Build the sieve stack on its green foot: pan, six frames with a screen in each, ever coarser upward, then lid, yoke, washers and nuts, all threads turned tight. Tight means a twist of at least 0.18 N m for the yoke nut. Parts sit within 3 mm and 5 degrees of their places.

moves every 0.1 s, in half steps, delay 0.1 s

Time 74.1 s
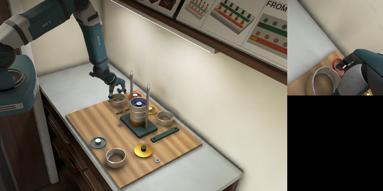C535 R471721556500600500567500574063t515493624i515600625m506543574e439584514

R500526500
R500512500
hold
hold
Rt500505500i500494500
hold
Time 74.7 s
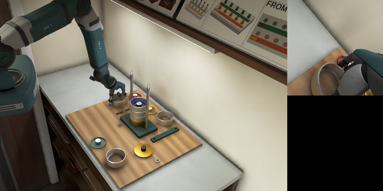C535 R471725556500600500567500574061t515494625i515599625m506543574e439587515

Ri500494500
Rt500504500i500496500
Rt500504500
Rt500504501i500494501
Rt500514501i501484501m500500498
Rt501524500i502475499m500500497
Rt501526500i502473499m500500497
R500496500t501527499m500500497
R500490498m500500497
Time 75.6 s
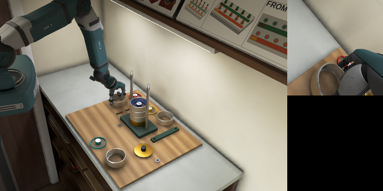C535 R471725556500600500567500574051t516501625i515591625m506543571e439587515

R501472492500502500500m500500497
R500454480t501526499i501473498m500500497
R501440458500506500500
R500434436500510500500m500500497
R500434419502514500500
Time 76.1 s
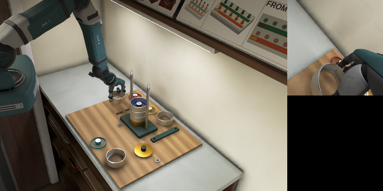C535 R471714549500600500570500572051t516501625i515591625m507543567e439574509

R500438413500514500500
R503442411500516500500t500525500i502475499m500501498
R505442409500518500500
R509444410500518500500
R516444414500520500500
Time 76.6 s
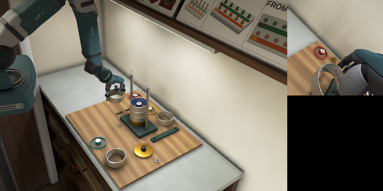C535 R471697526501600501580499560052t515500625i515591625m507544563e438557494

R529448424498520500500
R545454436498518500500t501526499m500501499
R567464456498516500500
R585472472498516502500
R591484489498512502500
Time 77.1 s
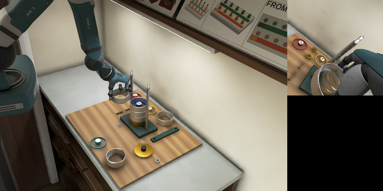C535 R483686511501600501589499546052t515501625i515591625m506545562e437549481

R587494502498508500500t501524500
R565510506t501523500i501476499
R541520507i501477499
R519514504
R506504499
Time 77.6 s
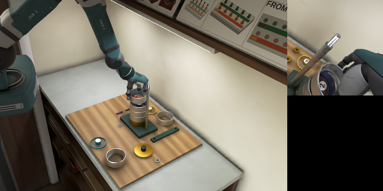C535 R500687512499600500591501542052t515501625i515591625m506545562e443554481

hold
hold
R500504500
R500508502
R498512502
